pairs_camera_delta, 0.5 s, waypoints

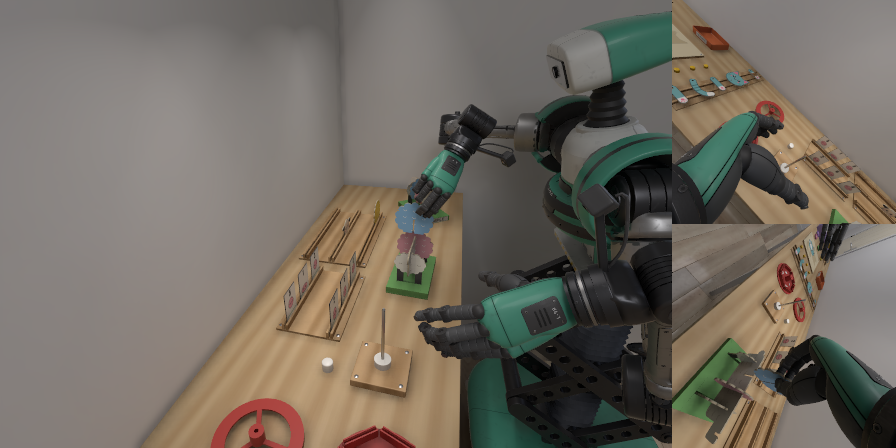R 204 -31 857, -39 66 64, -37 53 -77, 0, tips 15 42 123, 21 56 122, 4 55 121, -10 40 66, -21 39 60. L 163 100 505, -37 5 93, 83 -44 35, 96, tips 15 12 123, 21 -106 124, 4 -106 125, -13 -107 122, -28 -104 102. Base. Camera 561, -4 -89 -45

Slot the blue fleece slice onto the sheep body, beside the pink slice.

R: position x=+2 y=+33 z=+16 rotation rx=-1.0 ry=-1.6 rz=-1.4 grip=+1 thumb thumb_x=+2 thumb_y=+8 thumb_z=-3 index index_x=+0 index_y=-4 index_z=-1 middle middle_x=+0 middle_y=-2 middle_z=-1 ring ring_x=+0 ring_y=+0 ring_z=+0 little little_x=+0 little_y=+0 little_z=+0 | L: position x=+0 y=+0 z=+0 | base forward=+0 left=+0 turn_left=+0.0
